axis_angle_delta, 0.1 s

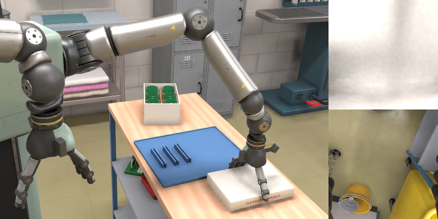R 409 -35 1052, 0 0 -100, 0 100 0, 126, tips 0 -75 145, 23 74 147, 0 74 147, -23 74 147. L 447 631 770, 0 0 -100, 94 -35 0, 126, tips 0 92 134, 23 -90 136, 0 -90 136, -23 -91 135. Base. Camera 1066 -320 1569, -67 60 -44, 66 75 3

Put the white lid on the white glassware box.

right position: 0.0 0.0 0.0
left position: -0.3 0.1 3.1; rotation: 0.53 0.60 0.60 0.4; thumb: 0.0 -0.9 0.5; index: 0.0 0.2 0.1; middle: 0.0 0.9 0.5; ring: 0.0 0.2 0.1
base: 0.0 0.0 0.0
